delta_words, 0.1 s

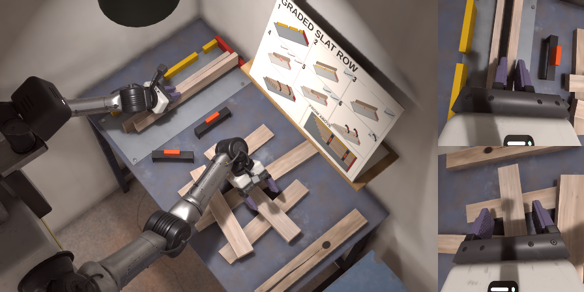R 80 1715 634, 52 61 -60, -75 0 -66, 73. L -196 1692 972, 60 64 47, 62 0 -79, 16. Camera 1800, -3 91 42, 100 3 0

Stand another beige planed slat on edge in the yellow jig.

R right 7 down 20 near 8 tipaway 0 L down 22 away 1 tipaway 0 close 9
